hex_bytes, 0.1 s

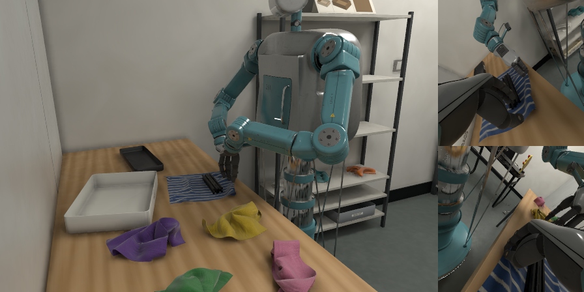R 40 519 1292, 0 100 0, 35 0 -94, 0, tips 16 44 121, 21 56 124, 4 53 123. L 31 450 1132, 0 100 0, 41 0 -91, 35, tips 15 -22 124, 21 -72 125, 4 -72 125. Base. Camera 532, -1 29 96, 100 2 0

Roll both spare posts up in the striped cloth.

800800800800800800FFF80880D7F97FC7EC7FA7FF7F47F8800800800800800800A29800800800800800800800800800800800800
